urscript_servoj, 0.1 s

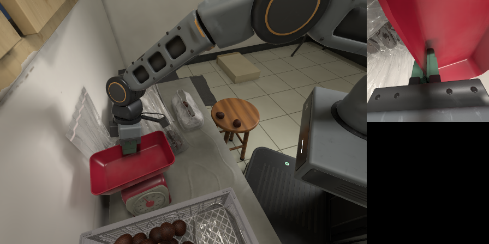R joints -25 67 58 25 48 138, 606 317 682, 2 35 -94, -78 59 20, 3. Torso joints 367. Camera 309 464 1089, 37 -57 -74, -87 -49 -6
servoj([-0.4338, 1.1674, 1.0110, 0.4287, 0.8391, 2.4079])
rq_move(248)
set_torso([0.367])

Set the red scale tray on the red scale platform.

servoj([-0.4336, 1.1823, 1.0030, 0.4328, 0.8329, 2.4033])
rq_move(246)
